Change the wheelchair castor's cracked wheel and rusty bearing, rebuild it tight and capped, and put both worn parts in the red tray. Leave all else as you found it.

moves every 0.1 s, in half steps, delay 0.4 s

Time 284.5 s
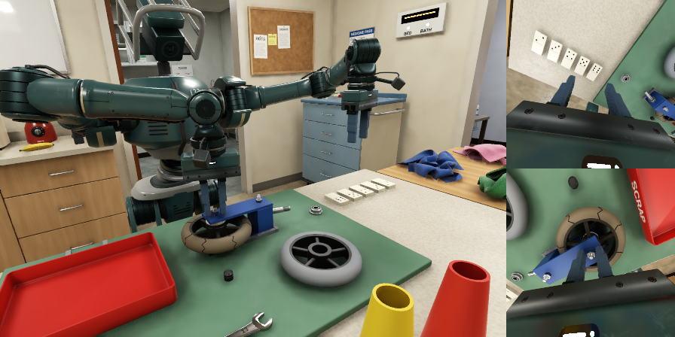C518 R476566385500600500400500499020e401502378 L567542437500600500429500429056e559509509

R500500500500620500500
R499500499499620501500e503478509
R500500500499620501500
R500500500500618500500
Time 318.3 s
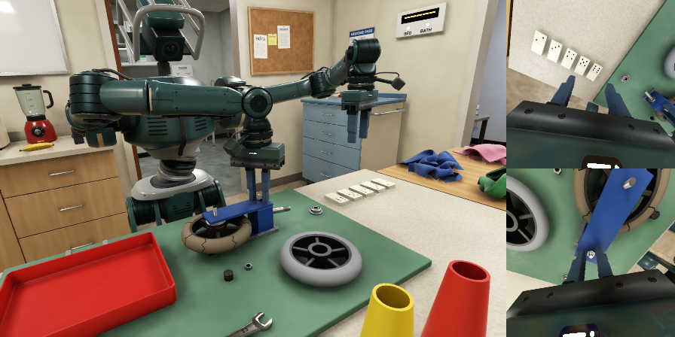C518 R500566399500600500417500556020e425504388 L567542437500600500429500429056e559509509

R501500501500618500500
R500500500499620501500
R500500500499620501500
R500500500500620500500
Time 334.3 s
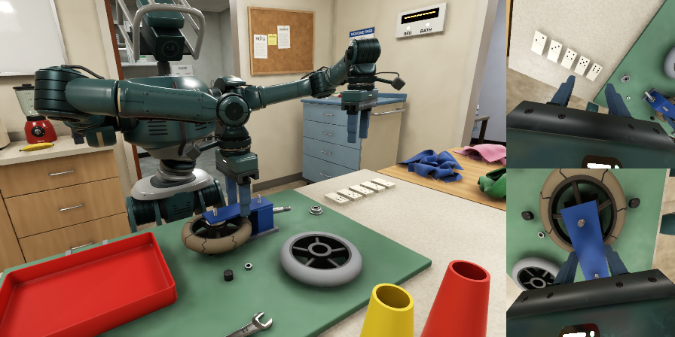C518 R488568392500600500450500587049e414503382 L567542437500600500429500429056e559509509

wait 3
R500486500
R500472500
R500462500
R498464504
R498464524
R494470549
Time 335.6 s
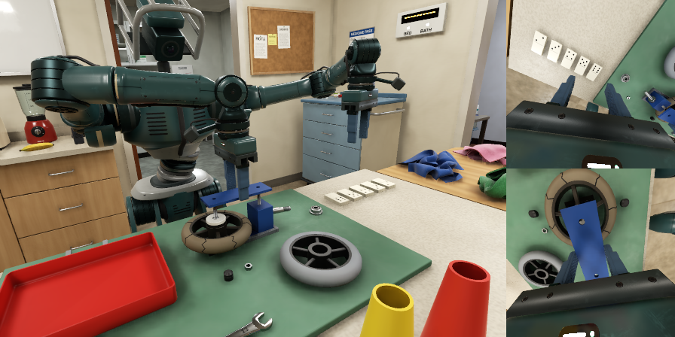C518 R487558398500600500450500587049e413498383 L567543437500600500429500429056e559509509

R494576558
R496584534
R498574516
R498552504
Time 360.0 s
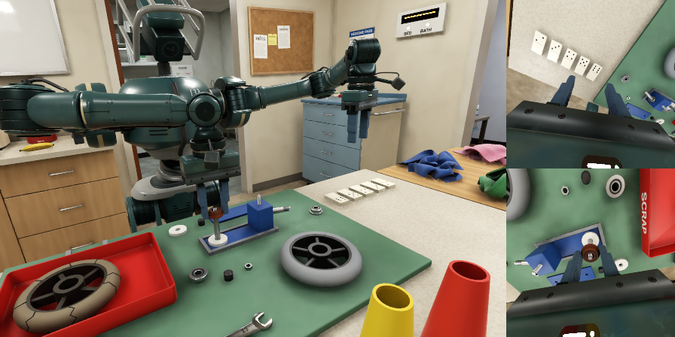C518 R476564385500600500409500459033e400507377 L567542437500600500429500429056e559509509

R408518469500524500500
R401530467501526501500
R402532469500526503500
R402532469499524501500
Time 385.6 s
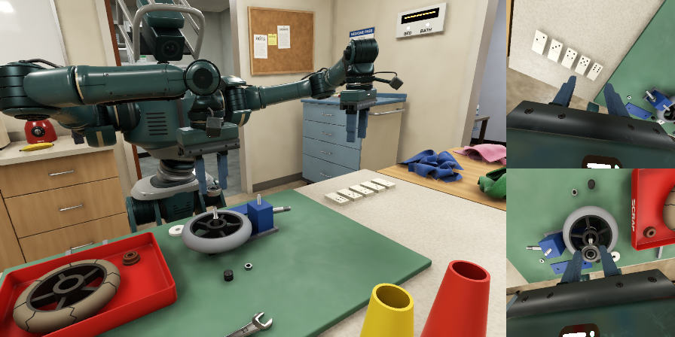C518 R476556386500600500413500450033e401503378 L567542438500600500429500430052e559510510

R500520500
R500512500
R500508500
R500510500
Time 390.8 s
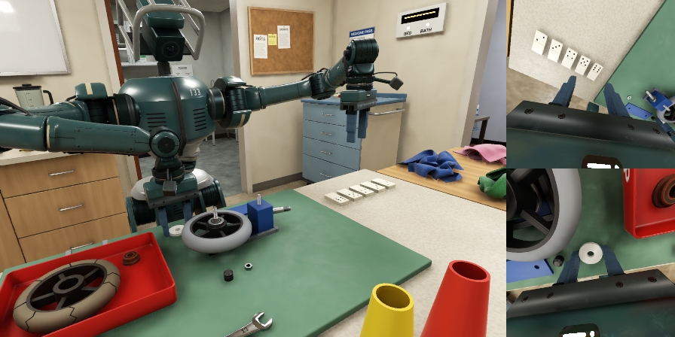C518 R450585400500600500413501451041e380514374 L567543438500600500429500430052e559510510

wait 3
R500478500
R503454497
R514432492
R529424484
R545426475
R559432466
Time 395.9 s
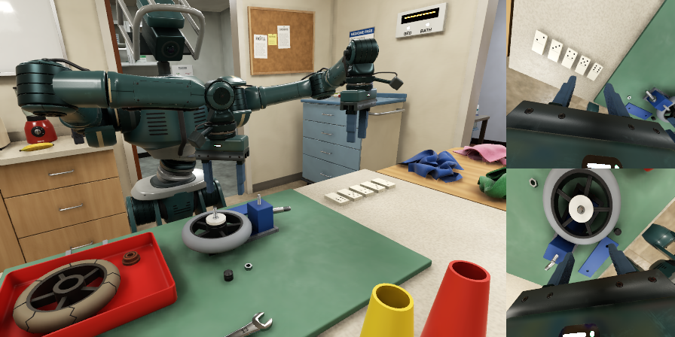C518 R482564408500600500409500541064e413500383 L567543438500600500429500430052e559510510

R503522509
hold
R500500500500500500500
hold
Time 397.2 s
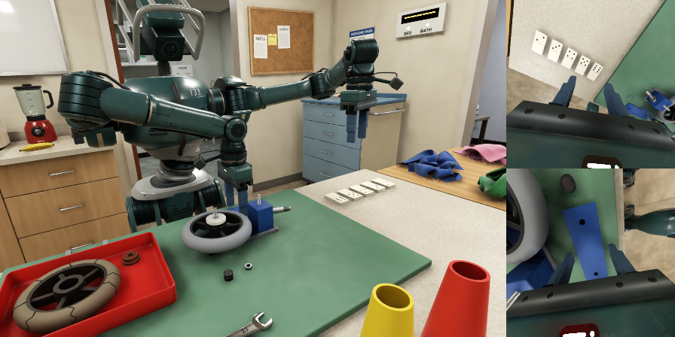C518 R484584421500600500450500587064e422506386 L567543438500600500429500430052e559510510

R500500500500500500460
R500500500500500500460
R500500500500500500460
R500500500500500500460
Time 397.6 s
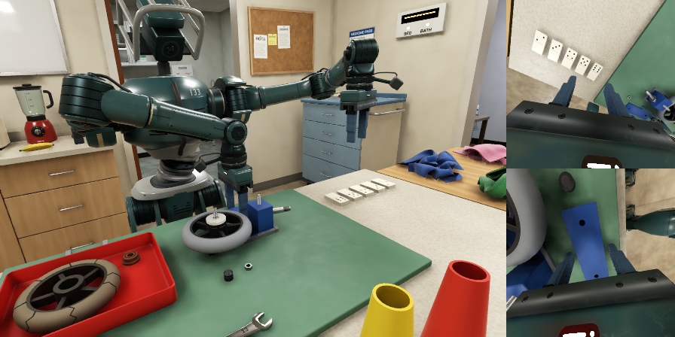C518 R484585421500600500450500587064e422506386 L567543438500600500429500430052e559510510

R500500500500500500490
R500500500500500500490
R500500500500500500490
hold
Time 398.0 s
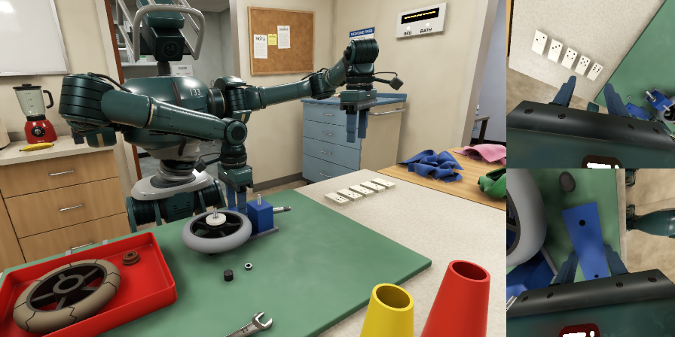C518 R484585421500600500450500587049e422506386 L567543438500600500429500430052e559510510

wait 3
R500478500
R501452499
R500426492
R501414480
R504414458
R508428438500502500500
R508442421
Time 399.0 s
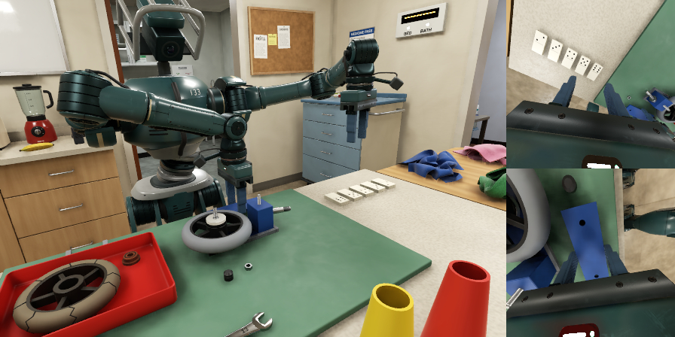C518 R485578421500600500450500587049e420502386 L567543438500600500429500430052e559510510

R510458414
R510476417
R508492427
R504510449
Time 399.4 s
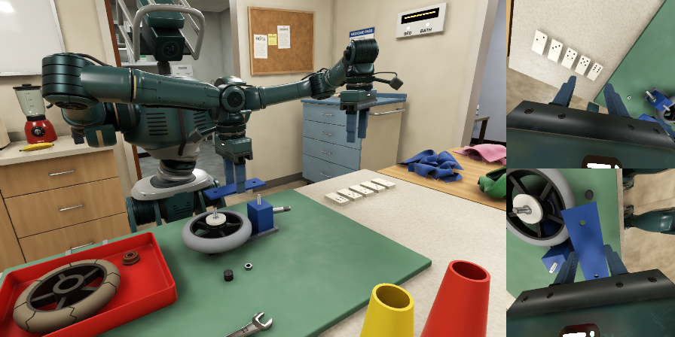C518 R486561411500600500450500587049e414497385 L567543438500600500429500430052e559510510

R502522473
R502518493
hold
hold
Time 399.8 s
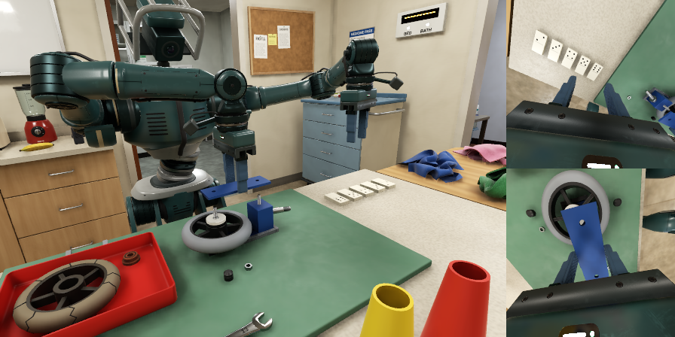C518 R487557394500600501451500587049e413498383 L567543438500600500429500430052e559510510

hold
R500504500
R500508500
R500510500e501496501
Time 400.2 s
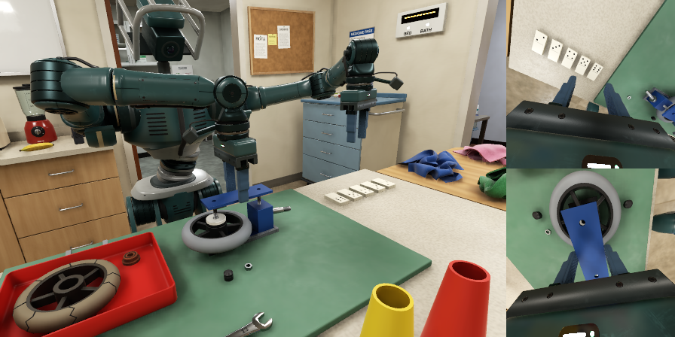C518 R488560392500600500451500587049e413500383 L567543438500600500429500430052e559510510

R500508500
R500508500
R499510501
R499514499
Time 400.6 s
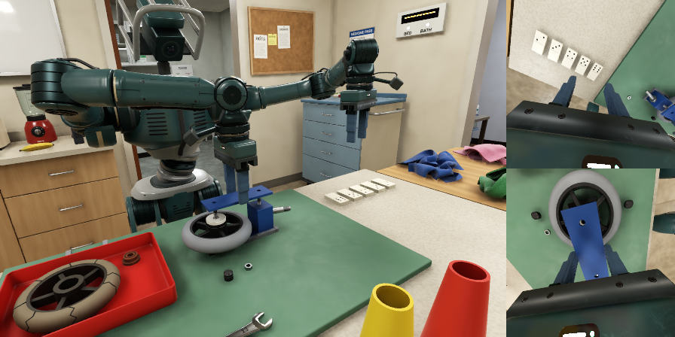C518 R488562392500600500451500587049e413500383 L567543437500600500429500430052e559510510

R500516500
R500518500
R500518500
R500514500
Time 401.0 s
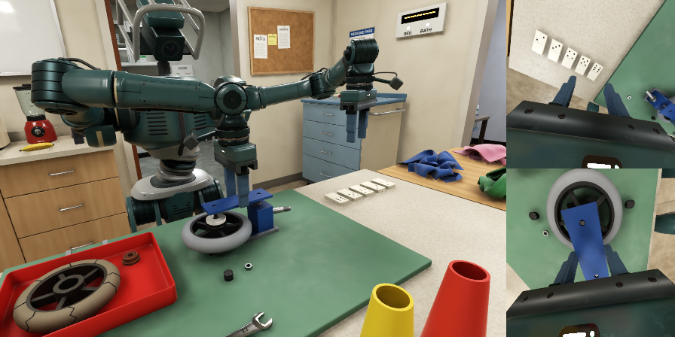C518 R488564392500600500450500587049e413500383 L567543438500600500429500430052e559510510

R500510500
R500506500
hold
hold
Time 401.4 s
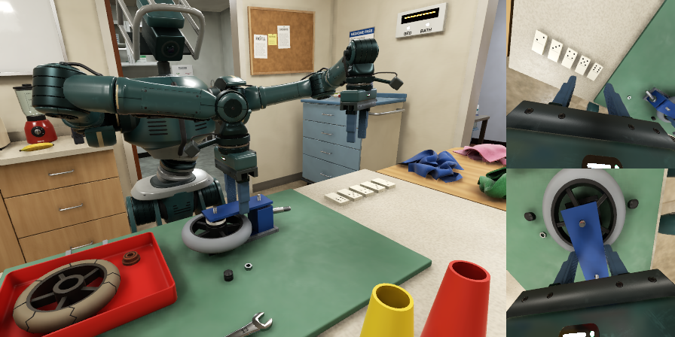C518 R488567392500600500450500587049e413502382 L567543438500600500429500430052e559510510

R500502500500500500510
R500502500500500500509
hold
hold
R500486500500494500500
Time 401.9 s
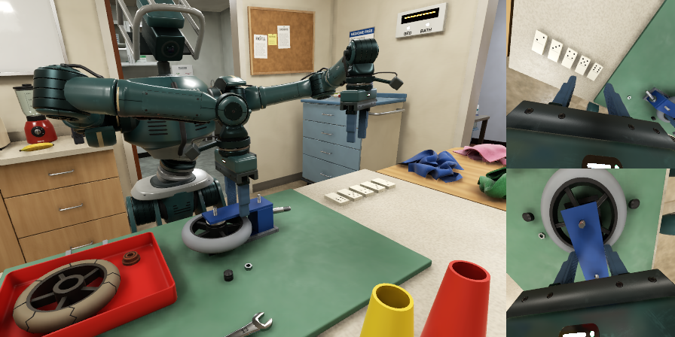C518 R488568392500600500451500587049e413502382 L567543438500600500429500430052e559510510

R501464501500486500500
R512450513500472500468
R531452539500452500500
R548470560500438500500
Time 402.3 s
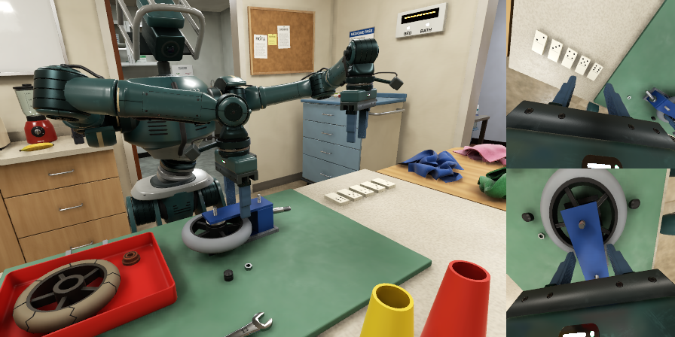C518 R488568392500600500450500587058e413502382 L567543438500600500429500430052e559510510

R557498570500434500500
R561522574500432500500
R560534575500432500500
R556546571500434500500
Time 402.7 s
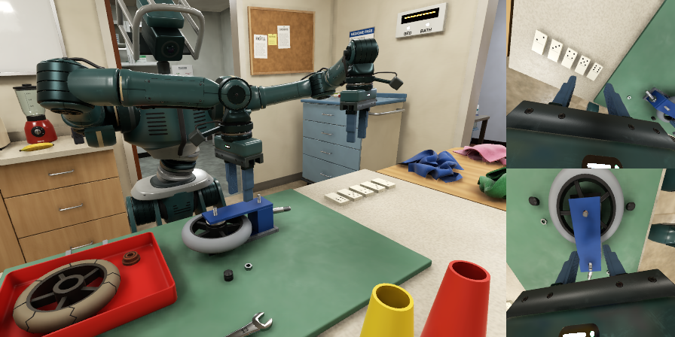C518 R492559398500600500429500570036e419499386 L567543438501600500429500430052e559510510

R550556562500436500500
R538560546501442499500
R523558528501452499500
R509542513501468499500
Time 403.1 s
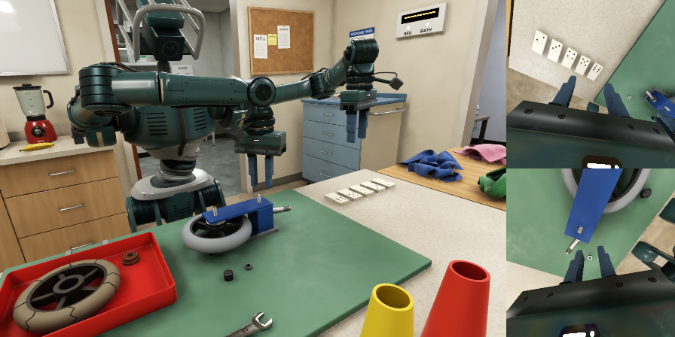C518 R504564414499600500404499528026e433505395 L567543438501600500429500430052e559510510

R504520504499486499500
R500504500499496499500
hold
hold
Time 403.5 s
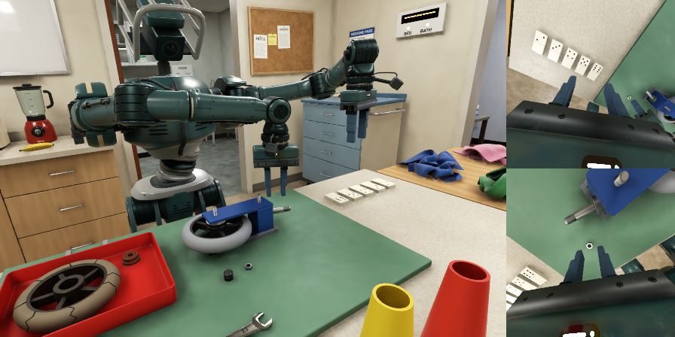C518 R511576422499600500401499489026e440513400 L567543438500600500429500430052e559510510

hold
R500520500500502500500
R501538501500504500500
R501536501
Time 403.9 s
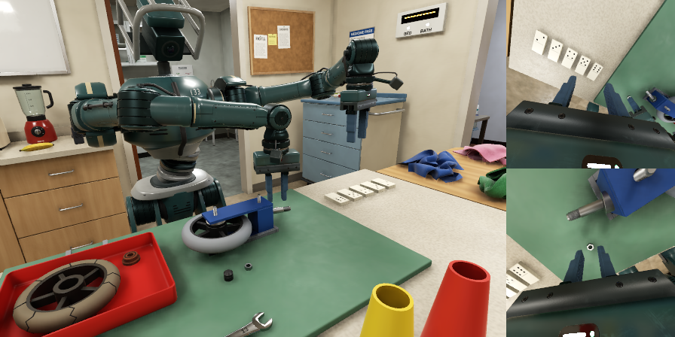C518 R511577422500600500401500485026e440513399 L567543438500600500429500430052e559510510

R500522500
R500512500
R500508500
R500504500
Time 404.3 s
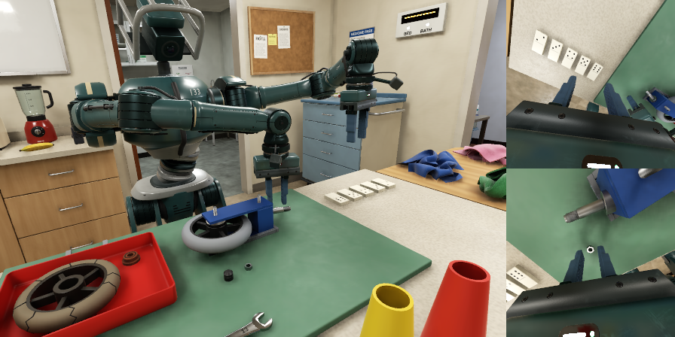C518 R511582423500600500401500487026e440516400 L567543438500600500429500430052e559510510

hold
R500500500500500500481
hold
hold
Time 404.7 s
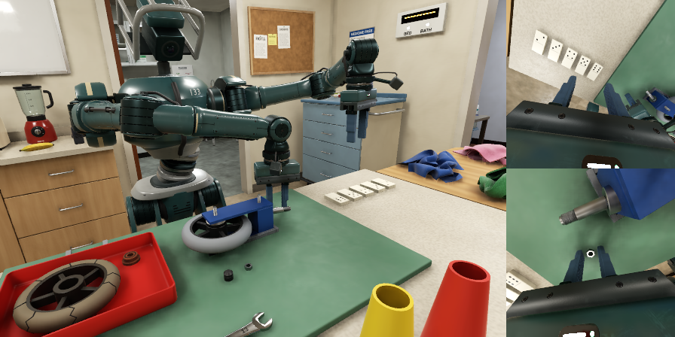C518 R511585422500600500401500487026e440517400 L567543438500600500429500430052e559510510

hold
hold
hold
R499476499500494500500
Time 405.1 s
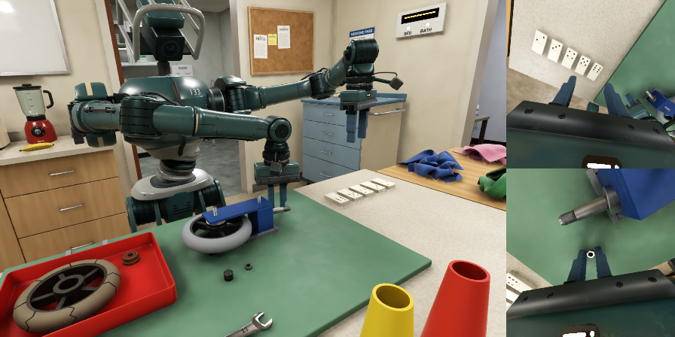C518 R511585422500600500401500487013e440517400 L567543438500600500429500430052e559510510

R496450493500484500500
R488430476500466500500
R479422460501450501500
R472420444501440501500
R468426437500440500500
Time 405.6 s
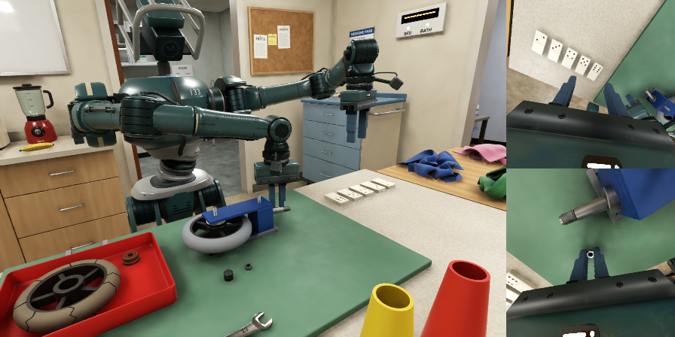C518 R511581422500600500401500484012e440514399 L567543438500600500429500430052e559510510

R465430434500440500500
R467438438500442500500
R473464448500450500500
R480490461499462501500
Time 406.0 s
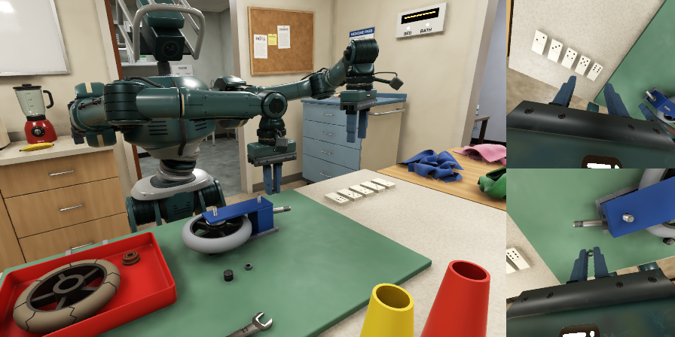C518 R507565413500600500414500450012e432507393 L567543438500600500429500430052e559510510

R489504477499478501500
hold
hold
hold
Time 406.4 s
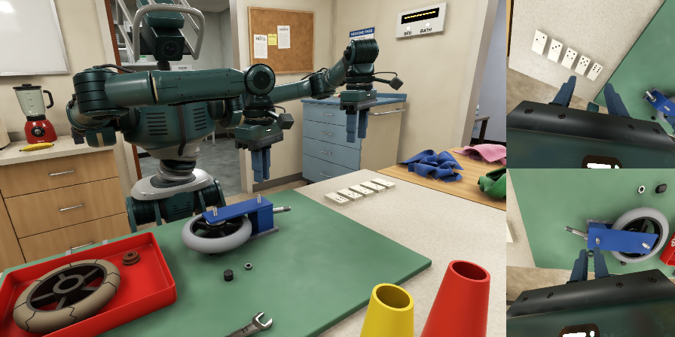C518 R500555401501600500439501420012e425504388 L567543438500600500429500430052e559510510

R500524503
R500546503
R499546501
R500528500
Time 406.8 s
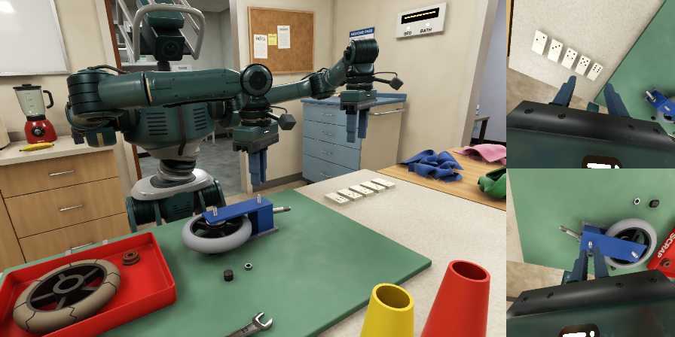C518 R500555399500600500445500417012e425504388 L567543438500600500429500430052e559510510

R500518500
R500514500
R500512500
R500512500
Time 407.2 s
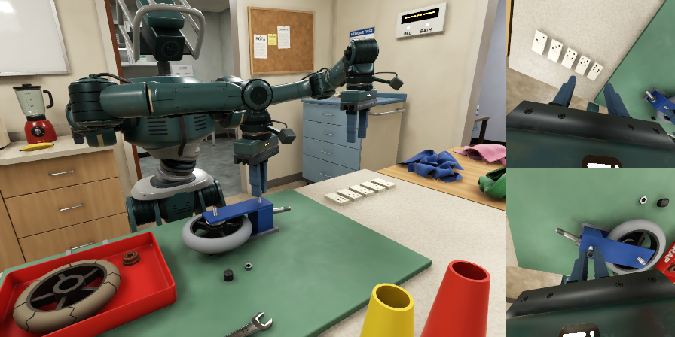C518 R500563399500600500444500417012e425508387 L567543438500600500429500430052e559510510

hold
hold
hold
R500506500501546501500e503492503
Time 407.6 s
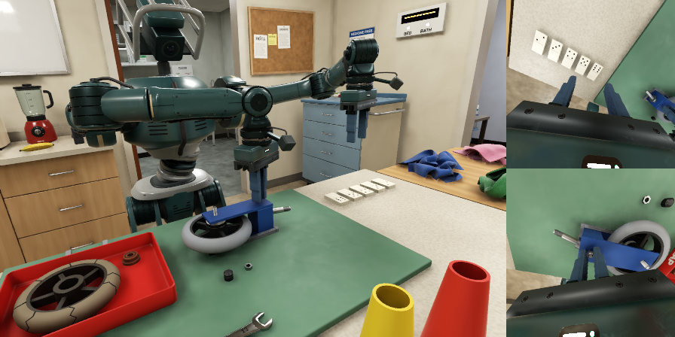C518 R500566399500600500444500417012e425509387 L567542438500600500429500430052e559510510

R500506500501592501500
R500506500500612500500
R500506500500614500500
R500506500500614500500
R501506501499614501500
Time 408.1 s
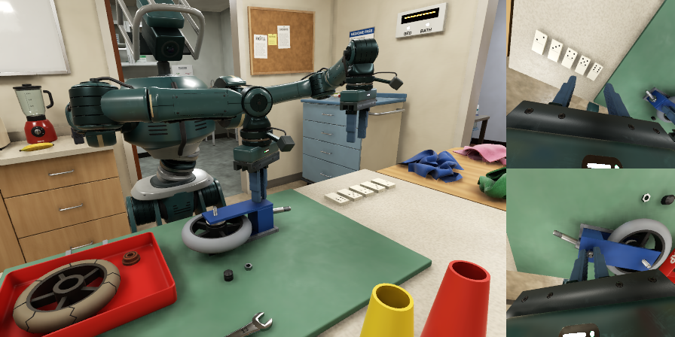C518 R500566399500600500428500431012e425508387 L567543438501600500429500430052e559510510

R501506501499614501500
R501506501500614500500
R501506501500614500500e498484504
R501506501500614500500
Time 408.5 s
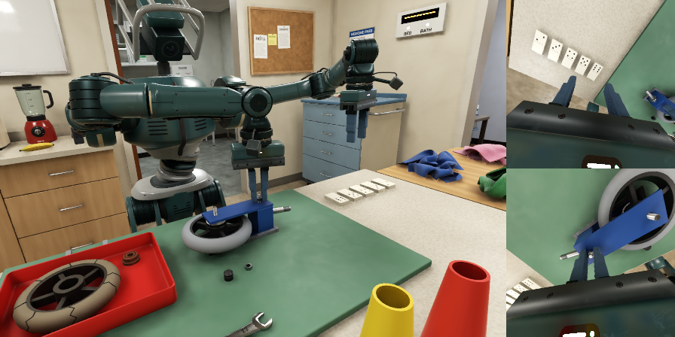C518 R500566399500600500400500505012e425506388 L567543438501600500429500430052e559510510

R501506501500614500500
R501506501500614500500
R501506501500614500500
R501506501500614500500
